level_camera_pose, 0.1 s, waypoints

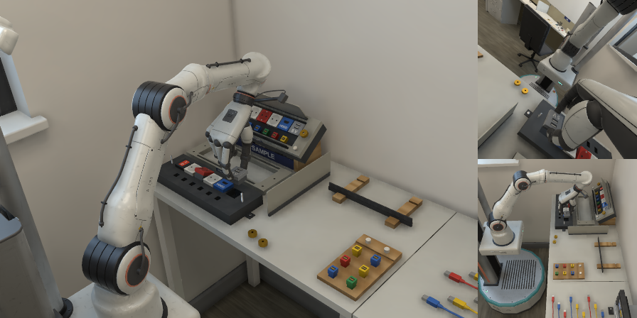R -68 806 1271, 1 100 -1, -65 0 -76, 23, tips 21 36 176, 22 96 178, 9 64 89, -14 60 80, -31 59 73. Base. Camera 929, -4 52 85, 100 8 0
R483701568501600499435500424023t500500500i500500500m500500500r500500500l500500500 B500500500

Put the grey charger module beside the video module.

R479706570500600500429500429008t502523494i503477494l501500500
